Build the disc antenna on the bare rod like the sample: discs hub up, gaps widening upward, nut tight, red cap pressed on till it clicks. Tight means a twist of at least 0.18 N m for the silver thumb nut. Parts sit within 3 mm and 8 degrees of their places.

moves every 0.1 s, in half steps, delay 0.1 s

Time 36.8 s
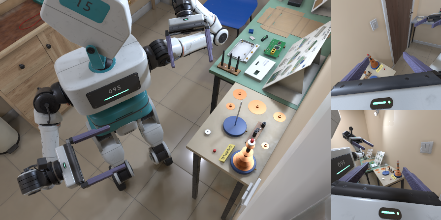C555 R450676341590507544541524412128e368738343 L515663414510550414401507493128e549692489

R500462500e499462504 L500462500e498464502
R500468500e499464508 L500468500e496472501
R500482500e499476508 L500482500e496484501
hold
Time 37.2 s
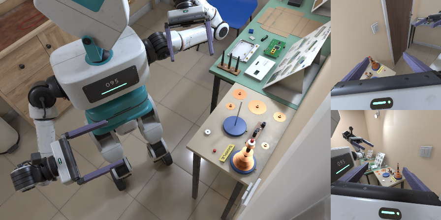C555 R450669341590507544541524412128e367729343 L515656414510550414401507493128e548684489

hold
R500498500
hold
hold
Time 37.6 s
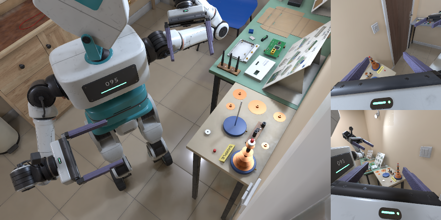C555 R450669341590507544541524412128e367728344 L515656414510550414401507493128e548684489

B500500499
B498500494
B496500487
B494500480
B492500473
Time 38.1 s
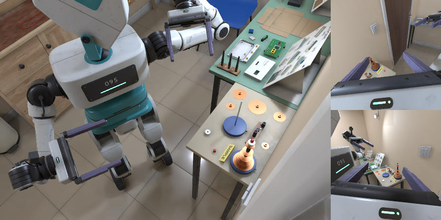C555 R447669341591507541539524411128e364728347 L514656413507550414400507496128e549684486

B490500466
R498500500 B489501460
B487501454
L500500498 B485501448
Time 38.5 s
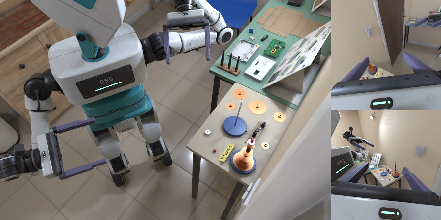C555 R437669343594507533530524408128e355728356 L510656408500550413400507505128e552684479

B483501442
B482501437
B481501433
B480501429
